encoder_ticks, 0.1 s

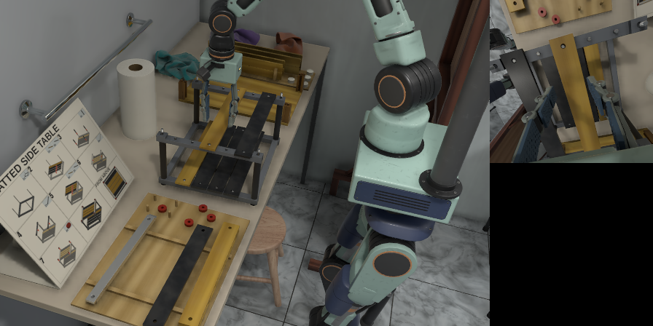R joints 37 34 34 112 -28 42 -76, 474 -73 224, 0 0 -100, 100 1 0, 58. Torso joints 444. Camera 135 1094 1049, 17 -76 -63, -96 -27 7
2466,2431,2436,3327,1730,2528,1179,58,444

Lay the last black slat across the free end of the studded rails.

2393,2425,2431,3351,1728,2507,1261,58,444
